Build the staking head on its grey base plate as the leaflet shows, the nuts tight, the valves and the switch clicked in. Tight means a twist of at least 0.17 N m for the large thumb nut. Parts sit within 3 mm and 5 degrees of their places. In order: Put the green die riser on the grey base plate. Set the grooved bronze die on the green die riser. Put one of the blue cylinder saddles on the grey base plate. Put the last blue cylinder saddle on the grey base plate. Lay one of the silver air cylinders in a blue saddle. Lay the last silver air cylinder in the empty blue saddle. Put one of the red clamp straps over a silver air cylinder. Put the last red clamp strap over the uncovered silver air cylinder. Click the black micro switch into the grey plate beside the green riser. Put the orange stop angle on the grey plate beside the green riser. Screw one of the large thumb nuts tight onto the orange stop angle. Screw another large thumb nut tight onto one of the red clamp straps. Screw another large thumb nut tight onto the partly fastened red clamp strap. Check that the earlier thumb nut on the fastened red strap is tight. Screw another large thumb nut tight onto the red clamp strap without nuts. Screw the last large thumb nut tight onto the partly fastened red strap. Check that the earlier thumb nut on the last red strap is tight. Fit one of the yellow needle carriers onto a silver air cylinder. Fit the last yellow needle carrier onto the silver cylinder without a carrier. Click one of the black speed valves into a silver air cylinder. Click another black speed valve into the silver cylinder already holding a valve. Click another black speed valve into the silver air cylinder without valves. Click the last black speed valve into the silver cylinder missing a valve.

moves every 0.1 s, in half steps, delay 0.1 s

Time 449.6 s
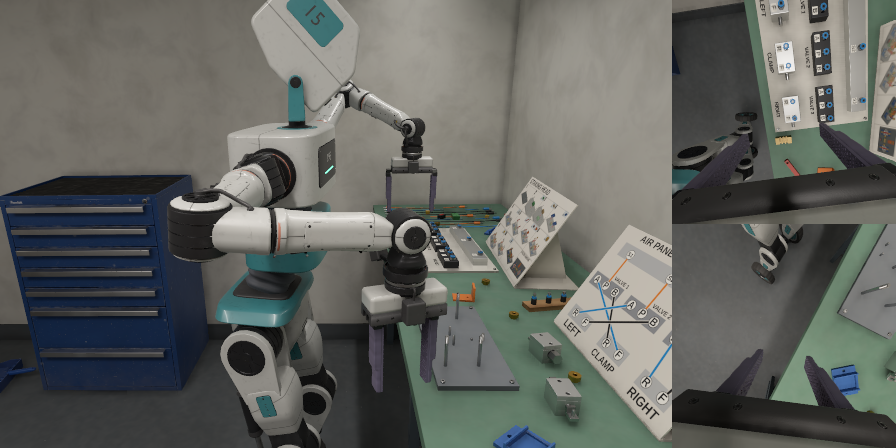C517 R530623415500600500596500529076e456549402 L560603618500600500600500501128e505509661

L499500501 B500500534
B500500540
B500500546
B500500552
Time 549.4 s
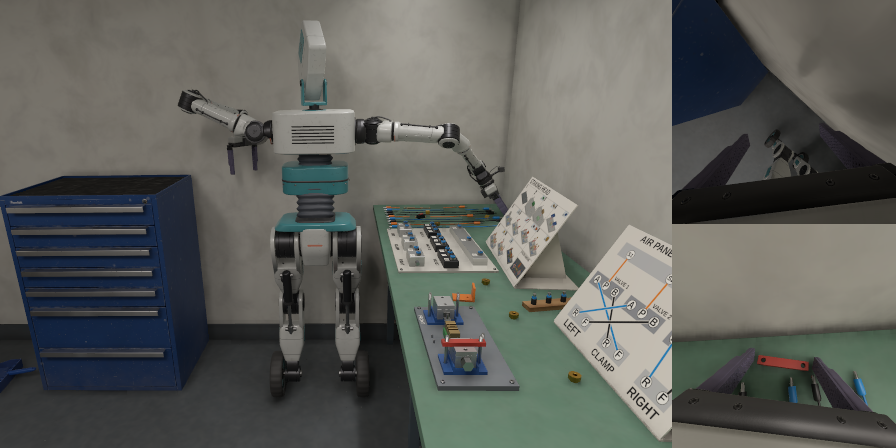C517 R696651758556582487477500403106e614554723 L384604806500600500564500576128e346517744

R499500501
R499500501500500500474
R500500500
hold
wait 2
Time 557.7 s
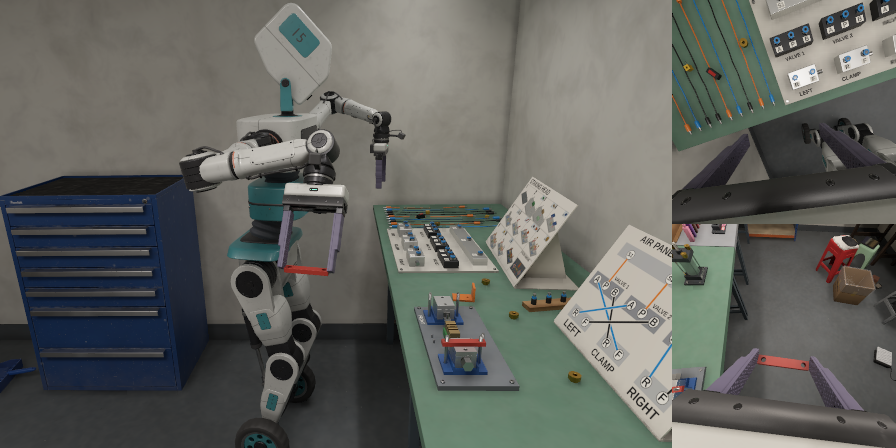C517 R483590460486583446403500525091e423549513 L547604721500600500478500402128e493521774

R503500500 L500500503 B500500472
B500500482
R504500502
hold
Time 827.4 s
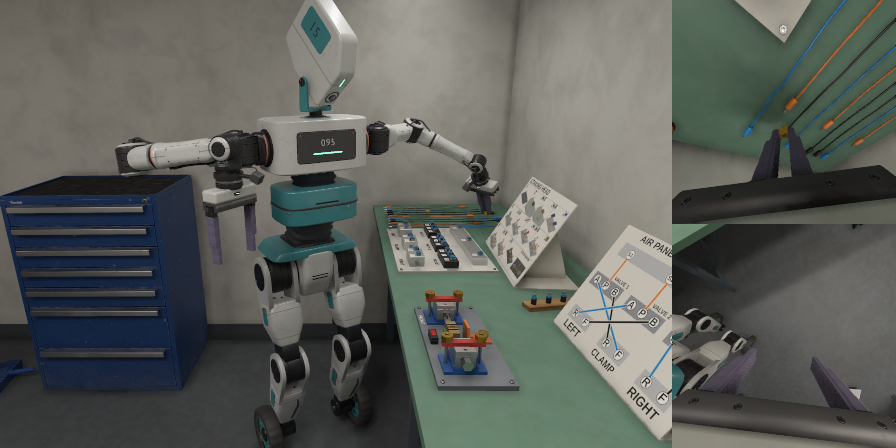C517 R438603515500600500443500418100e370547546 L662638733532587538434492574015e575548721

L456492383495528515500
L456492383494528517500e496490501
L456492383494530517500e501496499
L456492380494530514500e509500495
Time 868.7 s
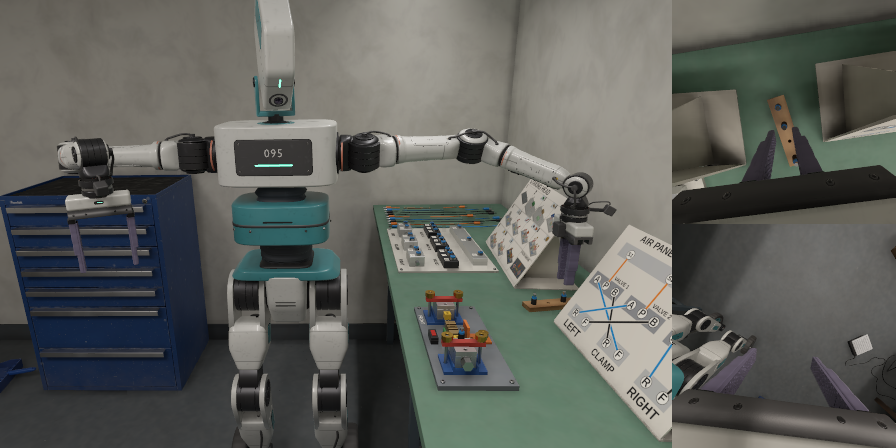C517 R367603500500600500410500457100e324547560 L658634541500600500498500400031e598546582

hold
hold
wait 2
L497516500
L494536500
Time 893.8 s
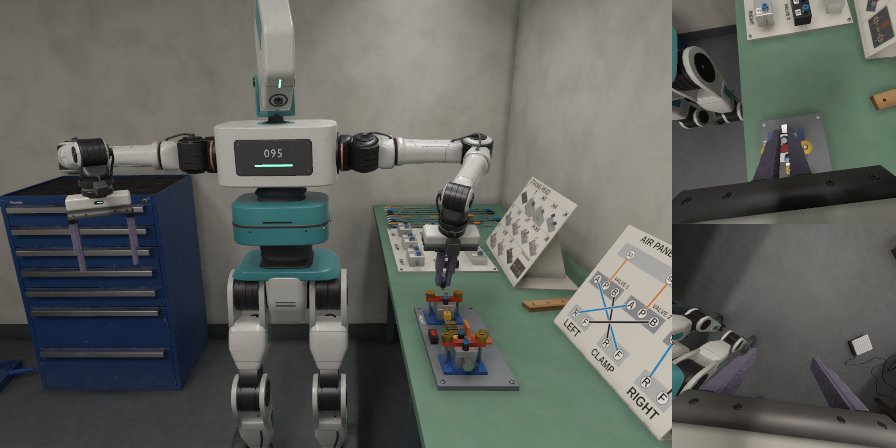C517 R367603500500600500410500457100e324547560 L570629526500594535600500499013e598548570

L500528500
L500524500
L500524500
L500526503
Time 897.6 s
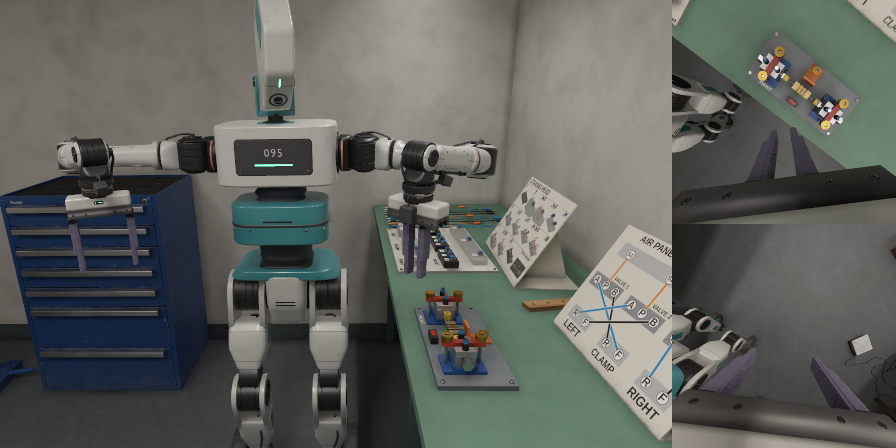C517 R367603500500600500410500457100e324547560 L544605488500600503569502427023e592550542

L492496488496506501500
hold
L500500500500500500500
hold
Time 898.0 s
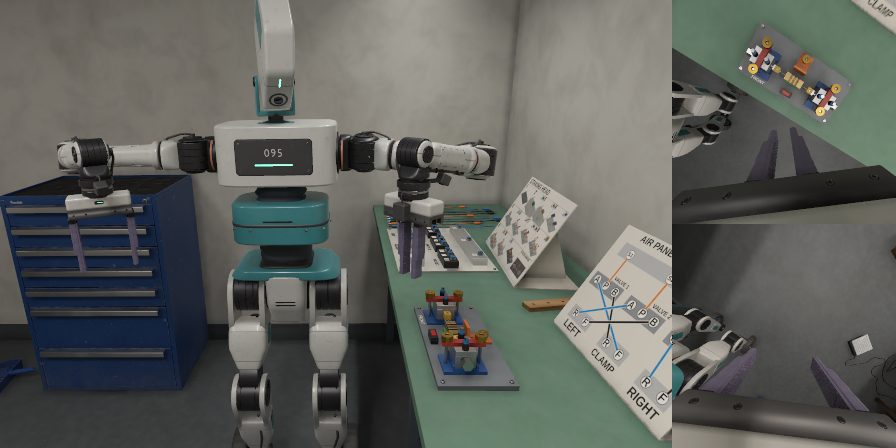C517 R367603500500600500410500457100e324547560 L542604485500600500564500423023e591550540

hold
hold
hold
hold
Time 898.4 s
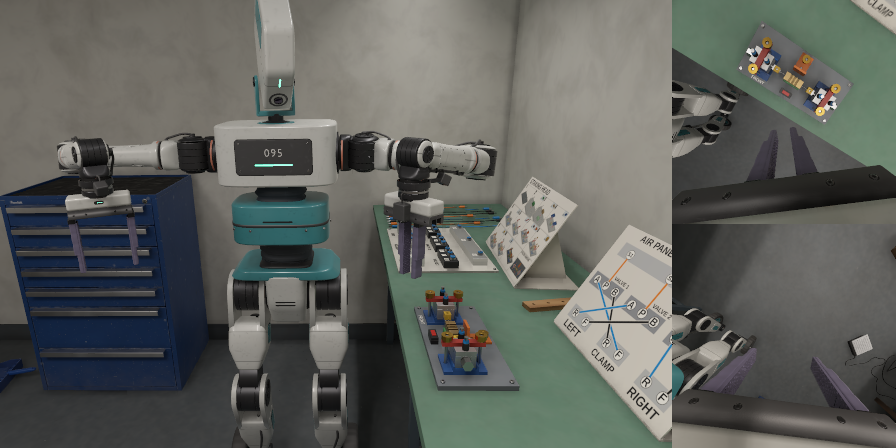C517 R367603500500600500410500457100e324547560 L542604485500600500564500423023e591550540

hold
hold
hold
hold
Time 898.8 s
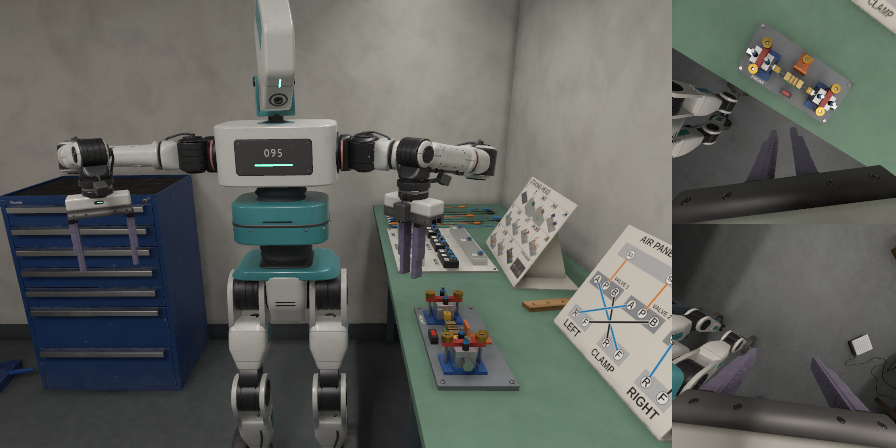C517 R367603500500600500410500457100e324547560 L542604485500600500564500423023e591550540

done
